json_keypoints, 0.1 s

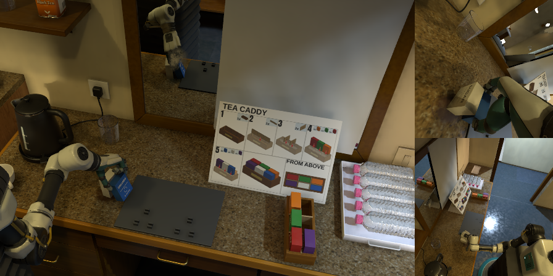R 483 -305 73, -10 -33 -94, 93 -37 3, 62, tips 15 7 124, 24 84 125, 6 85 125, -10 40 66, -21 39 59. Base. Camera -527 -635 1230, 73 2 -68, 5 -100 3
{"arm": {"points": [495.8, -265.5, 186.0, 445.1, -289.7, 72.3, 521.6, -320.0, 74.4], "thumb": [14.8, 7.5, 124.2], "index": [23.6, 84.3, 125.0], "middle": [5.9, 85.3, 125.3], "ring": [-10.2, 40.4, 65.9], "little": [-21.5, 38.8, 59.2]}, "base": [0.0, 0.0, 0.000]}

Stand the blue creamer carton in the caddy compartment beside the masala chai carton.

{"arm": {"points": [495.7, -265.5, 185.6, 453.1, -292.9, 72.2, 513.3, -316.7, 73.8], "thumb": [15.8, 27.5, 123.2], "index": [22.6, 74.3, 125.0], "middle": [5.9, 76.3, 124.3], "ring": [-10.2, 40.4, 63.0], "little": [-20.4, 38.8, 56.3]}, "base": [-0.1, 0.0, 0.000]}
